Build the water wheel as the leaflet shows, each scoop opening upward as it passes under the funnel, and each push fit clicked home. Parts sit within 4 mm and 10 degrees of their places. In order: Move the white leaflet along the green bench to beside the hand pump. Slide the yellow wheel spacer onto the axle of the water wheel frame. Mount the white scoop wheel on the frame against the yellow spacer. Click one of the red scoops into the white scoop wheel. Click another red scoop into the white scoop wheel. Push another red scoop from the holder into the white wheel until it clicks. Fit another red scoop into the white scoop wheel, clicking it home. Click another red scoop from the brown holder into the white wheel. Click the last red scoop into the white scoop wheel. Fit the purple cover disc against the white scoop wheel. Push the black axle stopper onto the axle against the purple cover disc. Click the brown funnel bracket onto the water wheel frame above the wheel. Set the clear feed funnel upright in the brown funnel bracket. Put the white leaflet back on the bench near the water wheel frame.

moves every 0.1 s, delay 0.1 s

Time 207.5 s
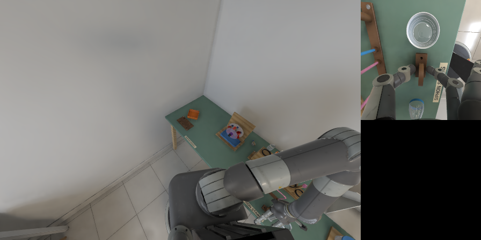C552 R643744252500600501421500438023t500476676i530625657m500522678r470624657e621584285

Rt500504500m500496500
Rt500504500m500496500
Rt500504500m500496500
Rt500504500m500496500
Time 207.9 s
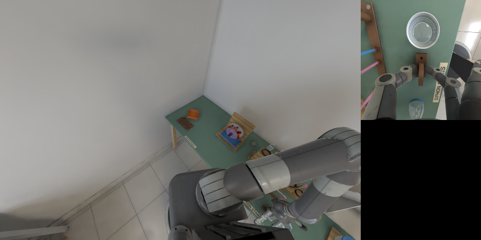C552 R643744252500600501421500438015t500480676i530625657m500518678r470624657e621584285

Rt500504500m500496500
Rt500504500m500501500
Rt500511495i500498502m500482492r500497502
Rt500523489i500495505m500464480r500493506
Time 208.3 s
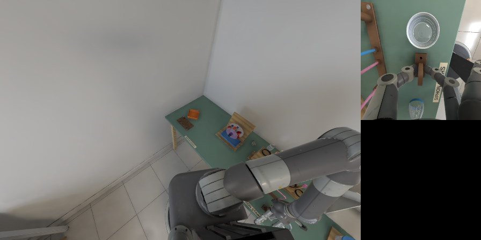C552 R643743252500600501421500438010t500483676i530625657m500516678r470624657e621584285

Rt500531482i500491507m500451467r500492506
Ri500491507r500492506
Ri500492506r500492506
Ri500492505r500492505
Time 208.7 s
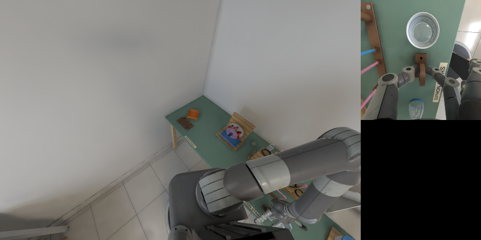C552 R643743252500600500421500438007t500486674i530615665m500516678r470615664e621584285

Ri500492505r500492505
R500499500i500492505r500492505
R500493500i500492505r500492505
R500485500i500492505r500492504
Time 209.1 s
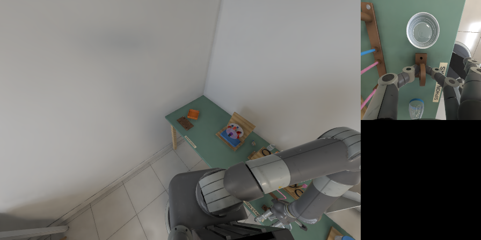C552 R643743252500600501421500438007t500486674i530606671m500516678r470605671e621583286

R500478500501501500500i500493504r500491504
R500475502502502501500
R502474512506507502500
R504473523511513504500
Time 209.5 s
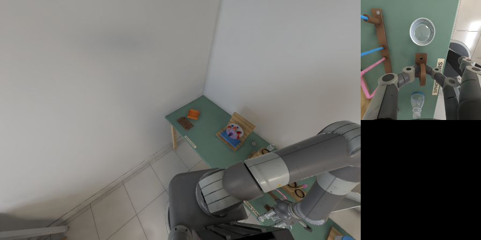C552 R643733253500600503419502441007t500486674i530598675m500516678r470596675e616575288

R506471536514516506500
R507469547516518507500e489483502
R506470553516518508500e489485503
R505471554515519509500e491488504
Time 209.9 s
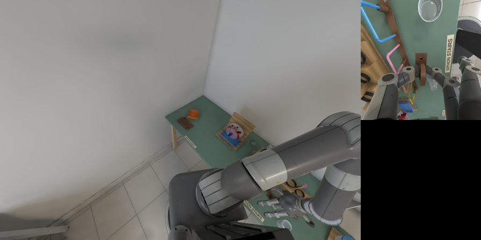C552 R646720270495597525407504464007t500486674i530598675m500516678r470595675e611568290

R504473555514519511500e492491505
R503474557515520512500
R501475558515521513500
R500476558514522514500
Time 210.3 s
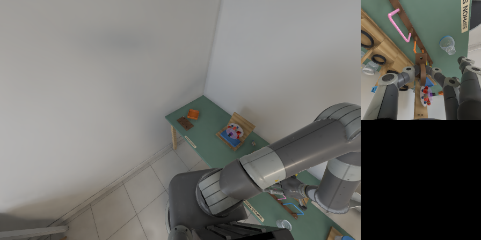C552 R647710292491590543401495489007t500486674i530598675m500516678r470595675e608565292

R498478558514523516500
R496478558514525516500
R494480556513525517500e492494507
R490482553513525517500
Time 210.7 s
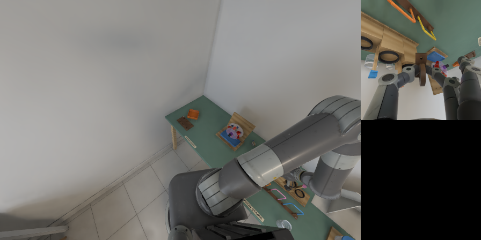C552 R645698321492575565409468525007t500486674i530598675m500516678r470595675e603562298

R489484550513526517500
R487487547512527517500
R484489544512527516500
R482490541512527515500
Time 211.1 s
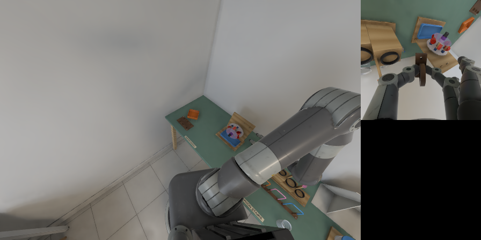C552 R640691342503561579436441548007t500486674i530598675m500516678r470595675e597559303

R480492537512528514500
R478495533513528512500
R475498530514528510500
R473501526515528509500
